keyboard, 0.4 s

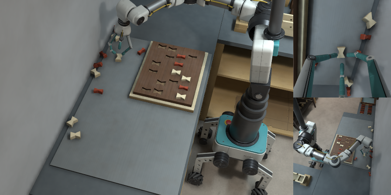R -113 1400 1456, -15 99 4, -82 -15 55, 36, tips 0 -24 200, 21 12 200, -21 12 200. Base. Camera 2259, 2 78 63, 100 -2 0

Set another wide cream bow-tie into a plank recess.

> f3
